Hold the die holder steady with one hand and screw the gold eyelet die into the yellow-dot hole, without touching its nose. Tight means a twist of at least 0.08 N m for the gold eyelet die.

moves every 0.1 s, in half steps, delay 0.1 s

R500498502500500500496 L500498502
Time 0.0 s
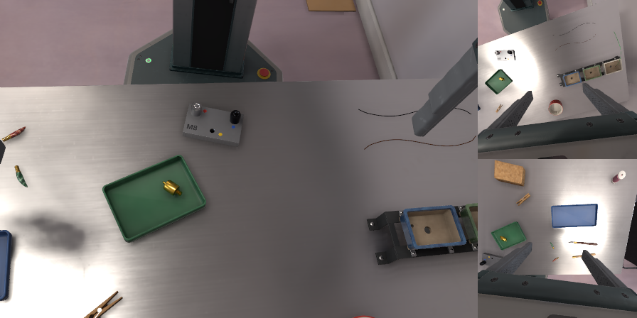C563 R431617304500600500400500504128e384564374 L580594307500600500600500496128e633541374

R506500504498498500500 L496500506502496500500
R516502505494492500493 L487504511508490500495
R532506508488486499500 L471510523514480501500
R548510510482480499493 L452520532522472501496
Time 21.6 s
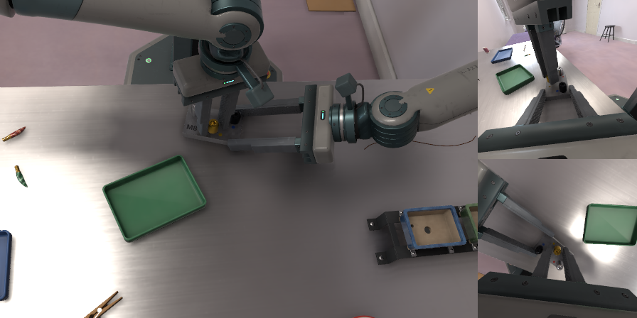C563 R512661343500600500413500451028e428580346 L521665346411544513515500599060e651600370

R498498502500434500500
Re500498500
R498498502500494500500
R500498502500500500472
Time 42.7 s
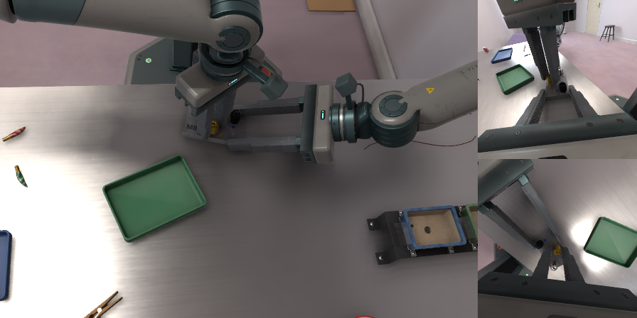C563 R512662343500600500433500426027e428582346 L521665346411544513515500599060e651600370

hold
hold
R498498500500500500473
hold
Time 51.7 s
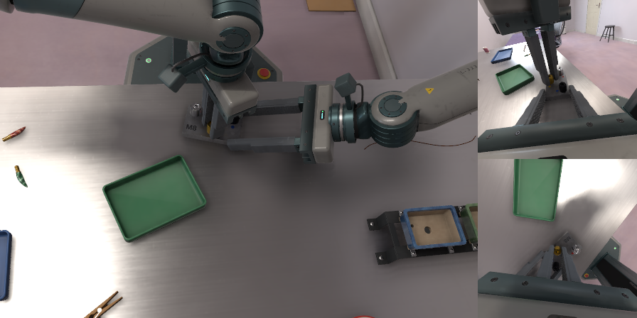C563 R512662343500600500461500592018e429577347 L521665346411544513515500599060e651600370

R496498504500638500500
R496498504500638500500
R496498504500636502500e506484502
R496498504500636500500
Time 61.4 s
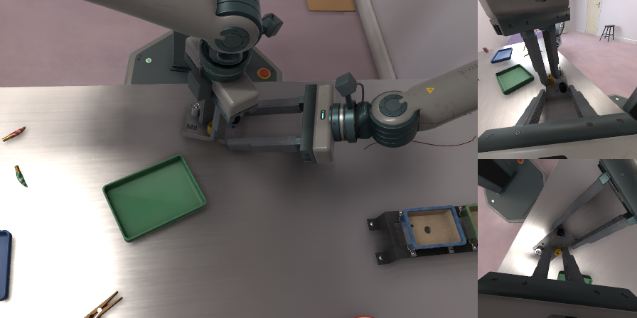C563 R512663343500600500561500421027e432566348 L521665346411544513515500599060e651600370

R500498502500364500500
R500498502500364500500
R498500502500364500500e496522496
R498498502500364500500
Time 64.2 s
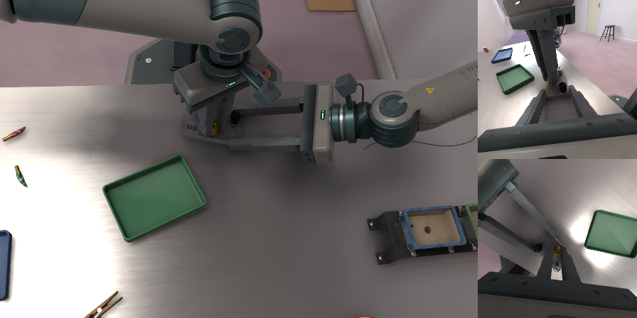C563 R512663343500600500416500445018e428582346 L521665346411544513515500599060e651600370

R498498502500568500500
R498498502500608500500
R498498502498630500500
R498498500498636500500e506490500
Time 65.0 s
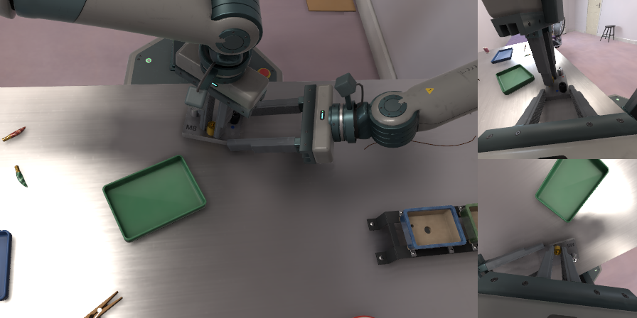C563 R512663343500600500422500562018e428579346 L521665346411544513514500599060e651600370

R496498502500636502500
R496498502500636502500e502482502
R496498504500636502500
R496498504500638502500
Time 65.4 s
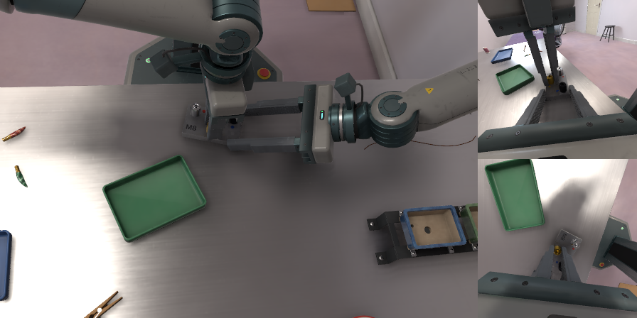C563 R512663343500600500493500600018e429577346 L521665346411544513514500599060e651601370

R496498504500638502500
R496498504500636500500
R496498504500636500500e506482502
R496498506500636502500
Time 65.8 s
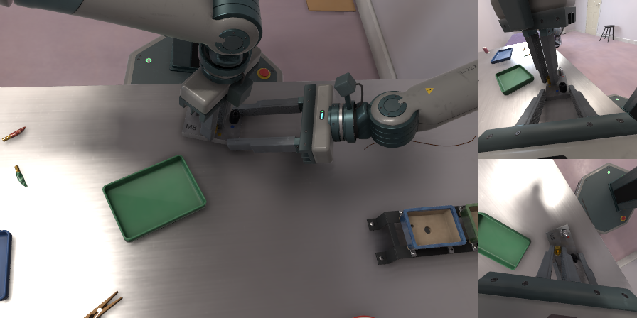C563 R512663343500600500569500573018e430574347 L521665346411544513515500599060e651601370

R496498506500636502500
R496498506500636500500
R496498504500636500500e508480504
R498498504500636500500
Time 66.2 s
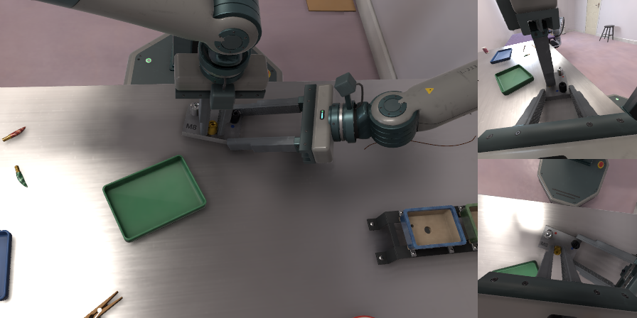C563 R512663343500600500600500509018e430571347 L521665346411544514515500599060e651600370

R498498504500636500500
R500498504500636500500
R500498504500636500500
R498498502500612500500
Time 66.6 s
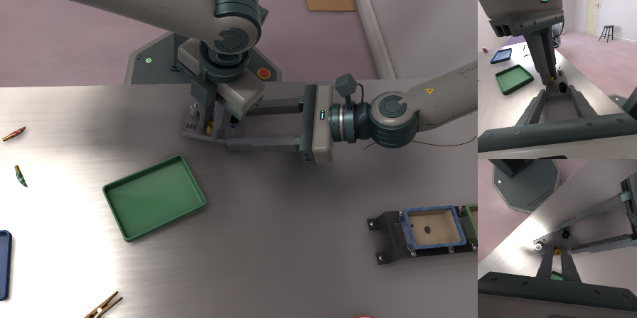C563 R512663343500600500574500433018e432567348 L521665346411544514515500599060e651601370

R498498502500570500500
hold
hold
hold
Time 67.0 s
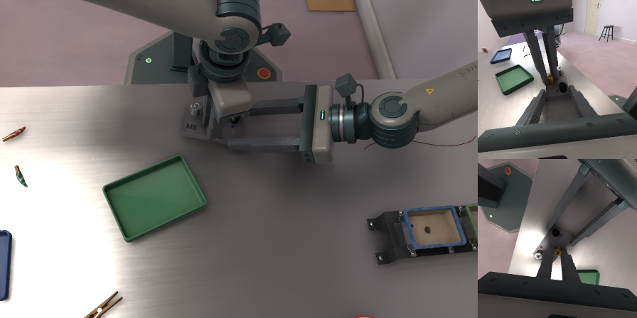C563 R512663343500600500533500406018e433565349 L521665346411544514515500599060e651601370

hold
R498498502500500500516 L500498500500498500524
hold
hold
hold
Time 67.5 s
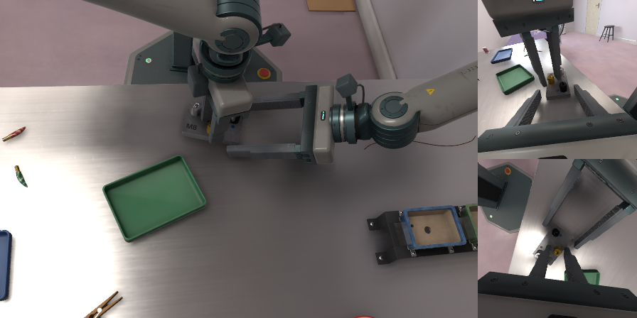C563 R512663343500600500533500406034e433565349 L521665346411543514515500599084e651601370

R498492502e502492502 L500496502
R498482502 L502492502
R498462502 L512482501
R500442502 L524470499
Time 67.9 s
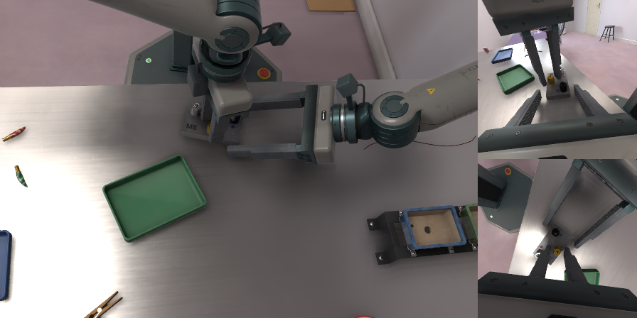C563 R512662343500600500533500406034e433564349 L521665345411543513515500599084e651600370

R492422504 L538454496
R482410505 L548440494
R468408506e477472519 L554432495e534460542
R458416508e452458530 L552432497
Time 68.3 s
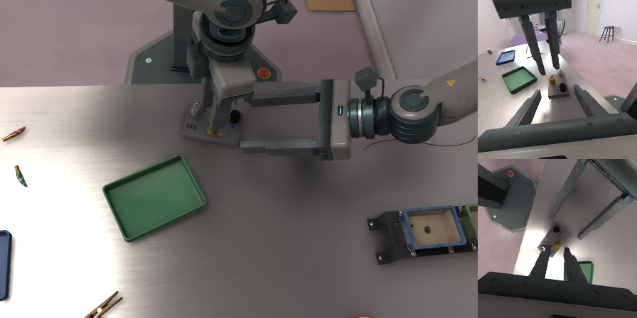C563 R511650343500600500533500406034e430557352 L527658345411543513514500599084e656597375

R456432508 L544440496
R460448506 L532452498500500500500
R472468507 L520468499
R484484503
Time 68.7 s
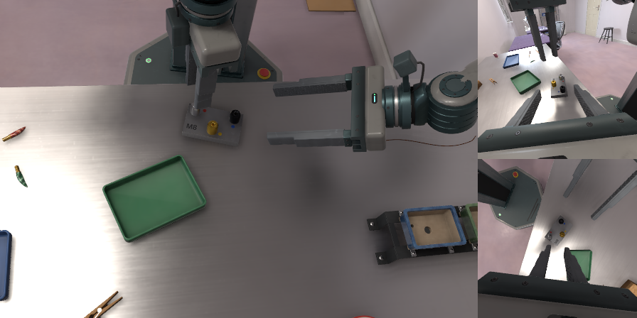C563 R504637344500600500533500406034e422550357 L536647344411544513514500599084e661590382

L502494502
hold
L498498502
hold
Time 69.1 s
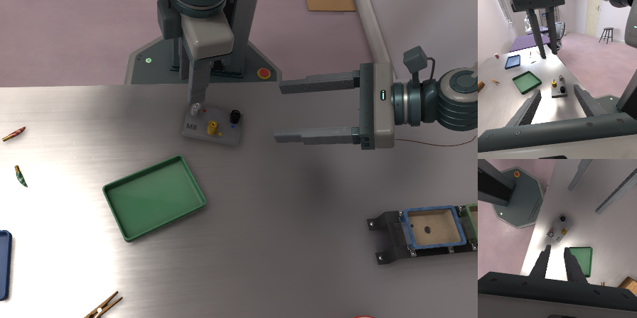C563 R502636344500600500533500406034e420549358 L537646343411543513514500599084e662590384

hold
hold
L496498502
hold
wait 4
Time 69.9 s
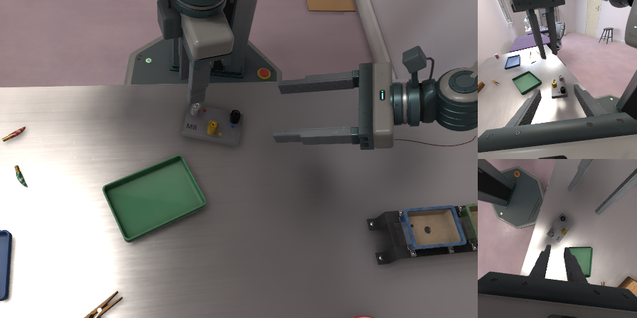C563 R502636344500600500533500406034e420549358 L537646343411543513514500599084e662590383

hold
hold
hold
hold
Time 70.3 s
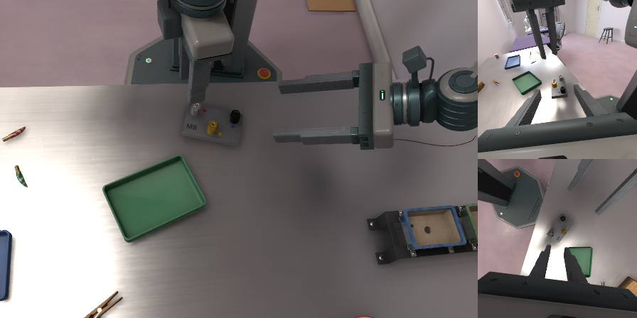C563 R502636344500600500533500406034e420549358 L537646343411543513514500599084e662590383

hold
hold
hold
hold
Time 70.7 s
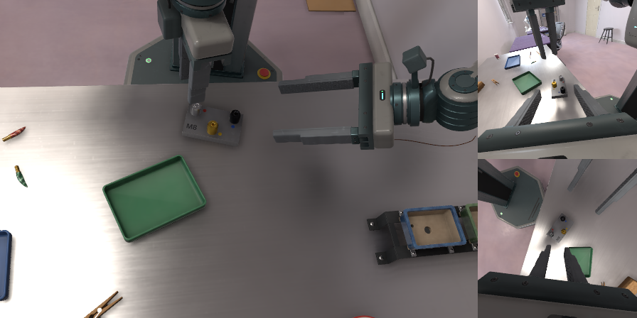C563 R502636344500600500533500406034e420549358 L537646343411543513514500599084e662590383

done
